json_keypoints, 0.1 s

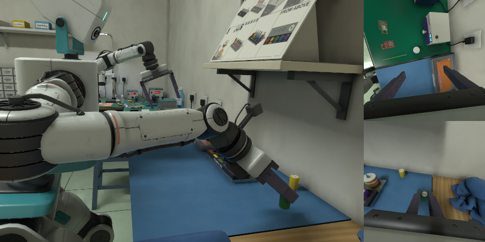R 522 -513 63, 76 -11 -64, -15 -99 0, 24. L 465 222 169, 37 -5 -93, 92 -13 37, 128. Base. Camera 111 -880 326, 37 91 -21, 93 -37 4
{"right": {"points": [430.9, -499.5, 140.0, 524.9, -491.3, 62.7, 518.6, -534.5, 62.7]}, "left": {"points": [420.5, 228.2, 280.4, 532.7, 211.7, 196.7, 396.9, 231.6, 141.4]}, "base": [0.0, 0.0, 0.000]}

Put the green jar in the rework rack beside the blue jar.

{"right": {"points": [429.2, -479.3, 153.9, 522.9, -473.8, 76.7, 517.3, -511.7, 76.7]}, "left": {"points": [420.3, 228.0, 280.6, 532.6, 211.5, 196.9, 396.8, 231.5, 141.6]}, "base": [0.0, 0.0, -0.001]}
